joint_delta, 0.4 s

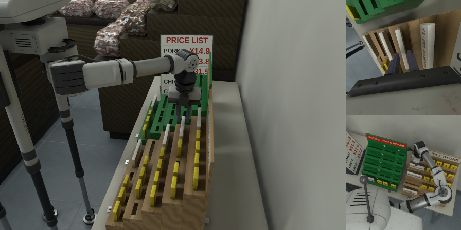R joints 63 108 -89 105 -72 86 -49, 721 -75 244, 0 0 -100, 100 0 0, 22. Torso joints 685. Base. Camera 761 -900 783, -8 84 -54, 99 11 3

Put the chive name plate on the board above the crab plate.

R503497496505494495502500
